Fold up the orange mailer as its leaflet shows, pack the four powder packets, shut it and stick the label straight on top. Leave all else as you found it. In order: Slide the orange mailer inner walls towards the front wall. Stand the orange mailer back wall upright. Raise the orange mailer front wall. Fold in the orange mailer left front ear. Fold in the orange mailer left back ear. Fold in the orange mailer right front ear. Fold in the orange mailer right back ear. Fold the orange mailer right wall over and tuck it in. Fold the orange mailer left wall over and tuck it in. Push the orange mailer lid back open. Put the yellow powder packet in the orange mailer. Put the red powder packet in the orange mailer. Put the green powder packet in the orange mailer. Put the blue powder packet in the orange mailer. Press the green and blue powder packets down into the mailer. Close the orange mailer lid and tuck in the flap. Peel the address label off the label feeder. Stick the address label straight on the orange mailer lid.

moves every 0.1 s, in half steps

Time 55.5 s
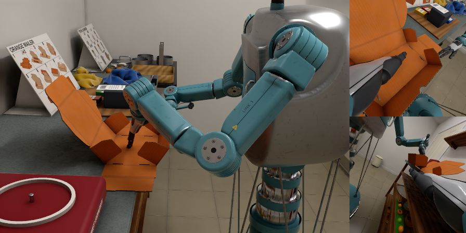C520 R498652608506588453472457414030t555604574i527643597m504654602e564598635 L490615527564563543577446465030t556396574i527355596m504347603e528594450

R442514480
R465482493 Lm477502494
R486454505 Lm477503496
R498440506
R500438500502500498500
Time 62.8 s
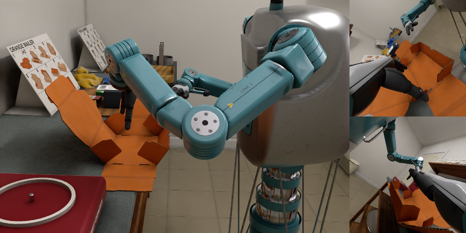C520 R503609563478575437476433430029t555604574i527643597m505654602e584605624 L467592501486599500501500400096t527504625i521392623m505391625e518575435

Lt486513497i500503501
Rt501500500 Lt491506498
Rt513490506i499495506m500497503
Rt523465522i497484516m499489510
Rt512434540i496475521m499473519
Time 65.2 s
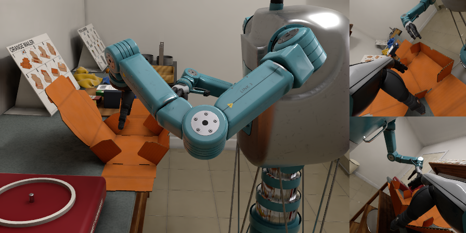C520 R503609563478575437476433430096t515488623i521606624m504607625e584605624 L467592501486599500501500400096t515512623i521394624m505393625e518575435

R499502486498500500500t500508501i500493501m500496500 L496522498t500493501i500507501m500503500
R496504470496500502500t500514501i500487501m500491500 L490546499t500487501i500513501m500509500
R495506464494500502500t500517501i500485501m500487500 L488550497t500484501i500515501m500513500
R497506464t500515500i500487500m500487500 L490540499t500487500i500513500m500512500
R497506464496500500500t500507500i500494500m500487500 L492534501t500487500i500513500m499512500
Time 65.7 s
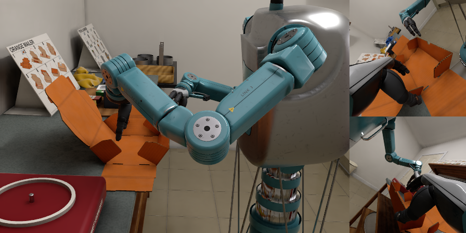C520 R502611555478572435476431432069t515506624i521588625m504593625e583607620 L465602501487599500501500400071t515495624i521412625m505407625e520578436

R495506464494500502500t500505500i500495500m500495500 L494530500t500486500i500512500m499512500
R495506466i500497500m500495500e498510468 L494528498t500485500i500512500m500512500
R497506466496500502500t500504500m500500501 L494526498t500488500i500512500m500512500
R497506464496500500500t500507500i500496500m500498500 L494524500t500490500i500512500m500512500
R495508464496500500500t500500501i500499500m499500500 L494524500t500491500i500512500m500512500
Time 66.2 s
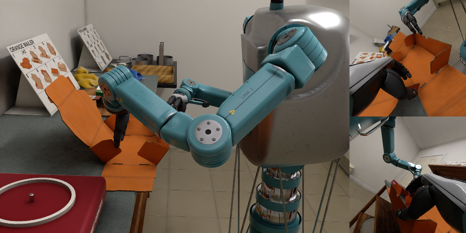C520 R501612546477569432477428435058t515513624i521584625m504587625e582610612 L463609501487599500502500400034t515477624i521431625m504425625e522580437

R495506464494500502500t500498500m500497499 L494524500t500491500i500510500m500512500
R497506466m500498500 L494526498t500492500i500505500m500512500
R497506466496500502500 L494526500t500497500i500503500m500505500
R495506464494500502500e491504489 L494524500m500502500
R495506464e488502501 L494524500t501496499i500505499m500501500
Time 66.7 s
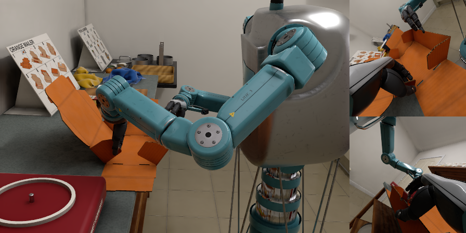C520 R500614536475565428479424438060t515509624i521584625m504585625e581611607 L462616501486599500502500400017t515470624i521438625m504436625e522582438

R496506468496500500500e490502497 L494524498t500498500i500501500m500502500
R498504480 Lt500496499i500503499
L500504500t500500501i500498500
Lt500501500
hold
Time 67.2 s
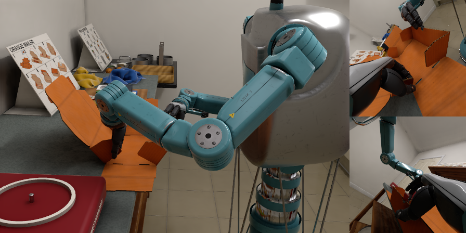C520 R499615533475564428479424439060t515509624i521584625m504585625e579612606 L461618501486599500502500400014t515467624i521439625m504438625e523583439

hold
hold
L498500500
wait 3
Lt500496500i500504500m500505500
hold
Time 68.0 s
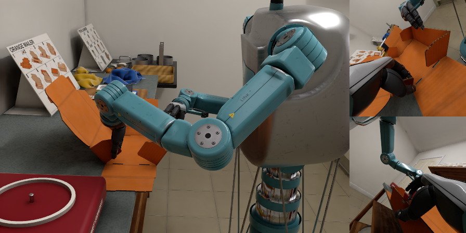C520 R499614533475564428479424439060t515509624i521584625m504585625e579612606 L461618501486599500502500400013t515468624i521439625m504439625e523583439

Lt500496500m500505500
Lt500496500i500504500m500505500
Lt500496500i500504500m500505500
Lt500496500i500504500m500505500
Lt500501500i500505500m500500499
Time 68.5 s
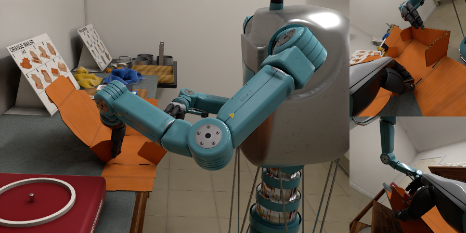C520 R499614533475564428479424439060t515509624i521584625m504585625e579612606 L461618501486599500502500400002t515463624i521445625m504445626e523583439

L500500500t500499499i500501500m500502499
Lt500494498i500501499m500503498
Lt501490497i499503498m500504499
Lt501488497i499504498m500505498
Lt501490497i499505498
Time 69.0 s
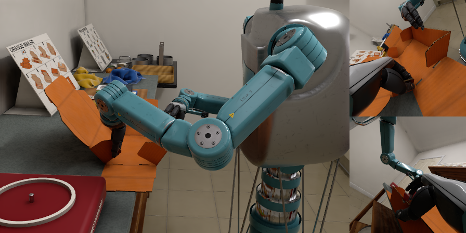C520 R499614533475564428479424439060t515509624i521584625m504585625e579612606 L461618501486599500501500400000t515461624i521447625m504446626e523583439

Lt501491497m501505498
hold
hold
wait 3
L508506501
L516512503
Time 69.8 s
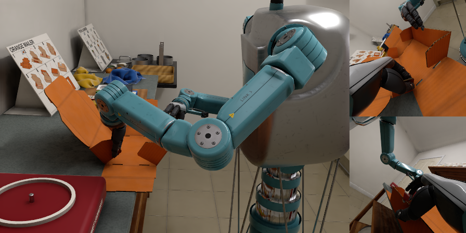C520 R499614533475564428479424439060t515509624i521584625m504585625e579612606 L461619501486599500501500400000t515461624i520447625m504446626e523583439

L518518503
L514520503
L512524503
L510524503
L508524503
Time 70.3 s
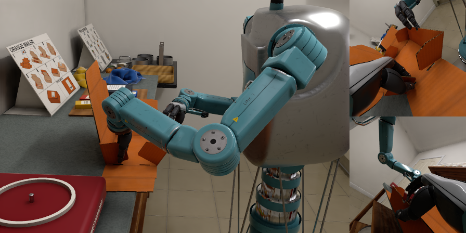C520 R499614533475564428479424439060t515509624i521584625m504585625e579612606 L465624502486599500501500400000t515461624i520447625m504447625e526586438

L504522502
L502520502
L500520500
L498522498499500490500
L498522498499500482500
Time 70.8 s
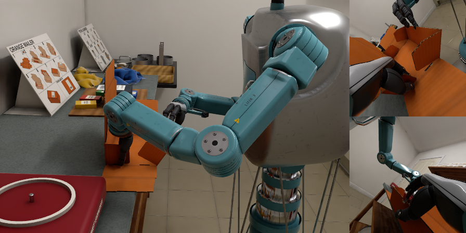C520 R500614533475564428479423439060t515509624i521584625m504585625e579612606 L466626503488599501502501400000t515461624i520448624m504448625e526587439

L496522498498500478500
L498522498498500478500
L498522498500500478500
L498522498500500478500
hold
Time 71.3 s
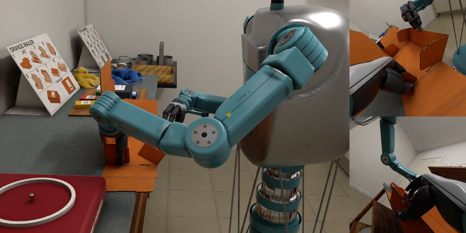C520 R500614533475564428479424439060t515509624i521584625m504585625e579612606 L465626503505600501502500400000t515461624i520447625m504448625e521584444

L502522500499500492500
hold
L502522498
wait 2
R496500500
hold
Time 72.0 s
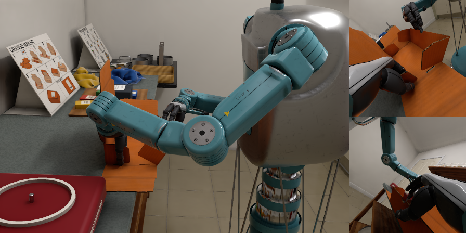C520 R499614533475564428479423439060t515509624i521584625m504585625e579612606 L465626503507600501502500400000t515461624i520447625m504448624e520584444

hold
hold
R490496497 L504522498499500510500
R483492493 L508522497498500522500
R481490491500498500500 L508522499498500528500
R479490492 L508522499498502530500
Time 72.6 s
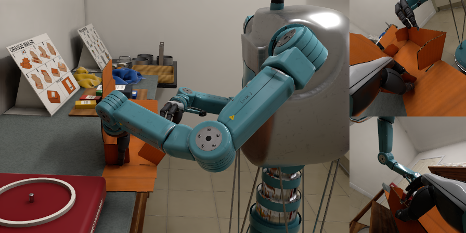C520 R497613532476564427480423439060t515509624i521584625m504585625e576612606 L465626503493600500502500400000t515461624i520448624m504448625e524586440

R479492492 L508522497498502532500
R479492490e475498508 L508522497498500532500
R481492489e471496514 L506522496498500530500
R481492489e473496510 L506522496498500530500
R481494487t499501501e476498500 L506522496498500532500
